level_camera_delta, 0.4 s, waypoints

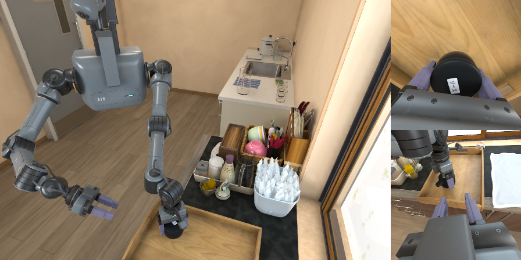R -291 688 536, 88 47 -8, -6 -6 -100, 39. L -79 829 564, 0 100 0, -95 0 -33, 82. Base. Camera 877, 1 54 84, 100 -1 0

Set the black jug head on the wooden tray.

R500500500 L499526501500500500491 B500500500
